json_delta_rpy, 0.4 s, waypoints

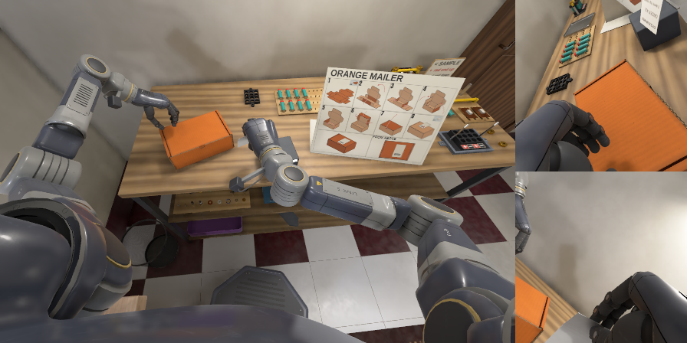R 498 101 193, 61 31 -73, 62 39 68, 0, tips 15 43 123, 22 53 125, 4 54 125, -12 50 121, -28 51 109. L 567 413 122, -7 -5 -100, -61 79 0, 26, tips 15 -26 124, 21 -67 125, 4 -68 125, -13 -68 122, -27 -70 109. Base. Head 9 57. Camera 103 13 629, 53 9 -84, 16 -99 0

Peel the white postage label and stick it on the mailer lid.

{"right": {"position": {"x": 37.0, "y": 94.3, "z": 0.7}, "rotation": {"roll": 0.3, "pitch": 0.3, "yaw": 5.0}, "thumb": {"thumb_x": 0.9, "thumb_y": 15.9, "thumb_z": -6.9}, "index": {"index_x": -1.8, "index_y": -11.8, "index_z": -5.0}, "middle": {"middle_x": 0.5, "middle_y": -5.1, "middle_z": -2.3}, "ring": {"ring_x": 0.0, "ring_y": 0.7, "ring_z": -0.1}, "little": {"little_x": 0.1, "little_y": -0.1, "little_z": 0.0}}, "left": {"position": {"x": -0.3, "y": -0.3, "z": -0.1}, "thumb": {"thumb_x": -0.4, "thumb_y": 0.0, "thumb_z": 0.0}, "index": {"index_x": 0.2, "index_y": 0.6, "index_z": -0.1}, "middle": {"middle_x": 0.0, "middle_y": 0.1, "middle_z": 0.0}, "ring": {"ring_x": 0.0, "ring_y": 0.1, "ring_z": 0.0}, "little": {"little_x": 0.0, "little_y": 0.2, "little_z": 0.0}}, "base": {"forward": 0.2, "left": 0.0, "turn_left": 0.0}, "head": {"pan": -0.1, "tilt": 0.0}}
